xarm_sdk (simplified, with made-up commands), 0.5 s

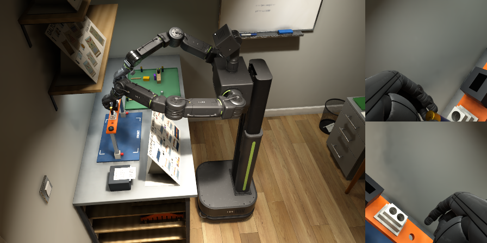R 679 -127 316, 1 0 -100, 100 -2 1, 33, tips 12 8 104, 12 71 106, 6 36 62, -8 34 56, -18 33 50. L 719 68 313, 4 -1 -100, -96 28 -4, 6, tips 13 -28 104, 20 -48 106, 6 -46 105, -9 -36 47, -19 -35 42. Base. Camera 396 1328 1386, -4 -72 -69, -100 7 -2
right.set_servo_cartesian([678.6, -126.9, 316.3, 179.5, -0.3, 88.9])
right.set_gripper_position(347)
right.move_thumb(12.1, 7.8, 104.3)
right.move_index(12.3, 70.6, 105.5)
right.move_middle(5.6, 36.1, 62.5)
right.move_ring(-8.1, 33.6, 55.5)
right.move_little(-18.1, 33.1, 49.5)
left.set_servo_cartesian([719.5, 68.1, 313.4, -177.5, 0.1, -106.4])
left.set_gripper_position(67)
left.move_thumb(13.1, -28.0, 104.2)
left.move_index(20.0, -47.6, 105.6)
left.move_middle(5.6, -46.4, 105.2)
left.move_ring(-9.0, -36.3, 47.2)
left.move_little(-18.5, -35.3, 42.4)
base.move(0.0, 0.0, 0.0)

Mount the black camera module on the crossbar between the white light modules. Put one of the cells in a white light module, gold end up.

right.set_servo_cartesian([678.5, -127.0, 316.5, 179.5, -0.2, 88.9])
right.set_gripper_position(348)
right.move_thumb(12.2, 7.5, 104.3)
right.move_index(12.3, 70.8, 105.5)
right.move_middle(5.6, 36.7, 61.9)
right.move_ring(-8.2, 33.7, 55.7)
right.move_little(-18.0, 33.1, 49.6)
left.set_servo_cartesian([719.3, 68.7, 307.8, -177.6, 0.1, -106.4])
left.set_gripper_position(0)
left.move_thumb(14.2, -37.2, 101.3)
left.move_index(18.3, -39.7, 102.6)
left.move_middle(5.6, -44.6, 104.2)
left.move_ring(-9.2, -36.5, 47.1)
left.move_little(-18.2, -35.3, 42.3)
base.move(-0.1, -0.1, 0.0)
